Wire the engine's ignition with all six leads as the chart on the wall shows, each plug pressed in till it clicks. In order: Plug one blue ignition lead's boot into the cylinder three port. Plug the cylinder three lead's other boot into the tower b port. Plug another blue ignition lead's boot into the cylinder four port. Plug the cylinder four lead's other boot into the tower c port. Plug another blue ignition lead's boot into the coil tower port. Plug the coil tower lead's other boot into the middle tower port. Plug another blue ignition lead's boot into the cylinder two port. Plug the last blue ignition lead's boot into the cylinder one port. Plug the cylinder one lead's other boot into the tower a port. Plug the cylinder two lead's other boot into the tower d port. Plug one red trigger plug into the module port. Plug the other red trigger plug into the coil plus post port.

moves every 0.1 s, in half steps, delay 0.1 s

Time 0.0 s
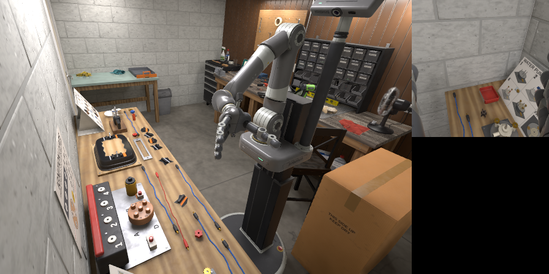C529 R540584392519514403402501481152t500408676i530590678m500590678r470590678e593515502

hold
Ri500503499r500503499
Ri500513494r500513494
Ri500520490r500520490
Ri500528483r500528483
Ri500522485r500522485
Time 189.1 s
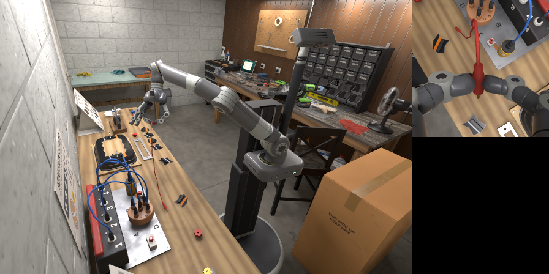C529 R444621496494584446400499509007t500482657i530599675m500512660r470595676e532581483

R528448498484534502500
R530452496486534504500
R530458498486534504500
R530464498488534504500e536490442
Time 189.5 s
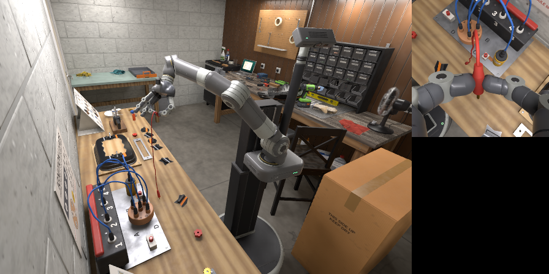C529 R450609495477576439406500535007t500482657i530599675m500512660r470595676e542573476

R530468496491534505500e533500435
R529472494491534505500e533506433
R531476494491534505500e529514431
R530478496493534505500t500504499m500492496
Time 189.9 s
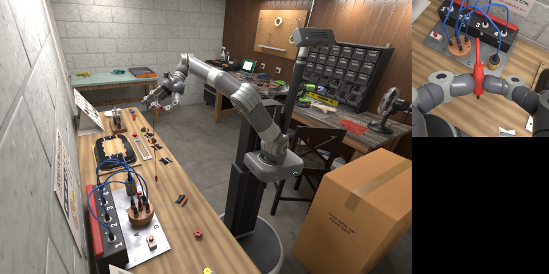C529 R456601494458569442419500559007t500482657i530599675m500512660r470595676e549572462

R529482492495534505500t500505498
R531486490495534505500m500491495
R531488488495534505500
R529490488495536505500e500574427
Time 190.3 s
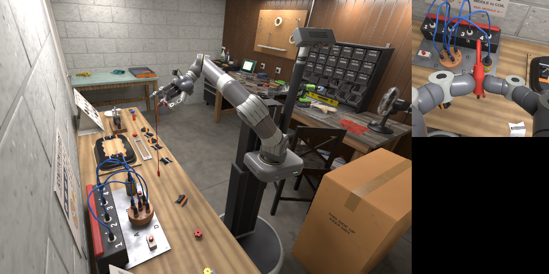C529 R463597493440564453438500579007t500482657i530599675m500512660r470595676e554579445

R528494486497536507500
R526496484497534507500
R526498484497534505500e510574442
R526500484499536504500e511580446
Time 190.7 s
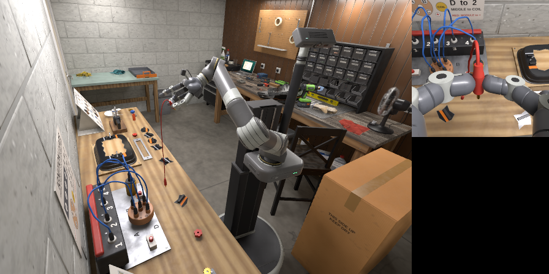C529 R470595490424559472466500594007t500482657i530599675m500512660r470595676e555601426

R525502480499536504500
R523504479499536504500e504598457
R522506481499536504500e519584461
R523506479501536506500e529578464
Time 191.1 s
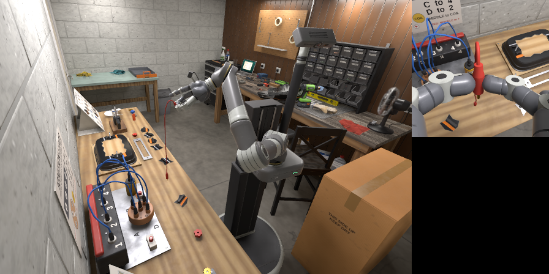C529 R475595487418556492490500599007t500482657i530599675m500512660r470595676e556617419

R523508479501536506500e547568461
R519508477501536504500e567552458
R517508477501536504500e570544464
R517508477503538506500e565550471
